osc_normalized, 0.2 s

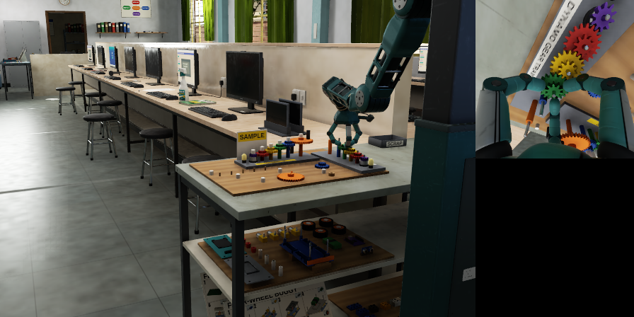R 541 -126 842, 1 -1 -100, -8 100 -1, 32, tips 0 -25 136, 21 12 135, -21 12 136. Base. Camera -960 968 1241, 89 -38 -24, -40 -92 0

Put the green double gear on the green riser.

[-0.005, 0.037, 0.113, 0.000, 0.001, 0.098, 0.55, 0.000, -0.002, 0.000, 0.008, 0.002, 0.000, -0.006, 0.007, 0.000, 0.000, 0.000, 0.000]
